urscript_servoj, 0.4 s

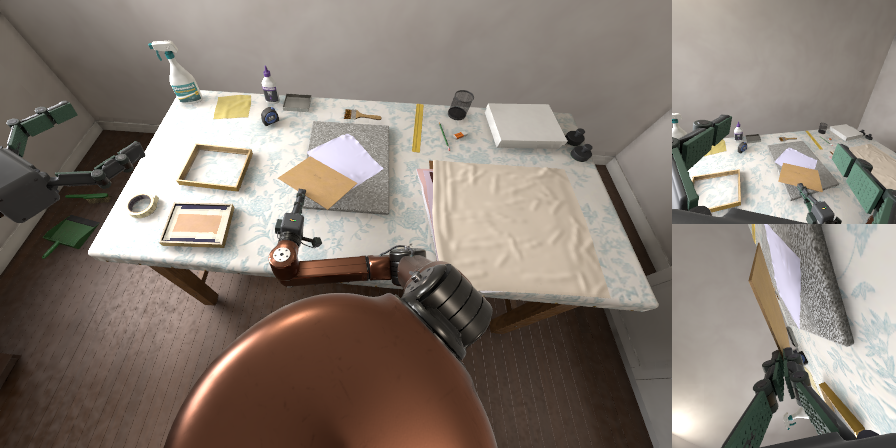R joints 18 29 -51 101 -49 -100 10, 569 -320 116, 69 -70 -17, -4 20 -98, 2. L joints 61 52 -24 100 -75 46 -27, 586 8 577, 37 -92 -14, -92 -36 -13, 138. Torso joints 491. Camera 50 -43 916, 39 -32 -86, -64 -77 0
servoj([0.3152, 0.5046, -0.8892, 1.7609, -0.8495, -1.7381, 0.1773]) # right
rq_move(251) # right
servoj([1.0631, 0.9009, -0.4111, 1.7479, -1.3122, 0.8099, -0.4733]) # left
rq_move(0) # left
set_torso([0.491])

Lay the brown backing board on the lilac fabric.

servoj([0.4226, 0.4909, -0.7224, 1.5230, -0.7146, -1.7413, 0.2294]) # right
rq_move(255) # right
servoj([1.0603, 0.9002, -0.4107, 1.7485, -1.3116, 0.8094, -0.4759]) # left
set_torso([0.492])
